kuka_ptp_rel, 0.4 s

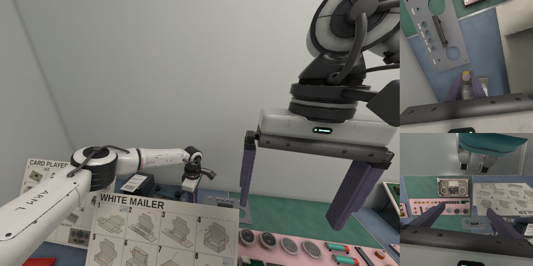R joints 129 24 -94 98 -53 97 -104, 367 -63 1179, 0 0 -100, 0 100 0, 128. L joints 88 23 -108 59 -82 73 -55, 589 192 847, 0 0 -100, -100 1 0, 25. Torso joints 382. Base. Camera 159 28 1388, 88 28 -38, 30 -95 0

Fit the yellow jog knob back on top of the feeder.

L: PTP_REL {A1 8.20, A2 3.66, A3 2.74, A4 4.36, A5 2.47, A6 8.43, A7 0.13}
L: GRIP(0.0)
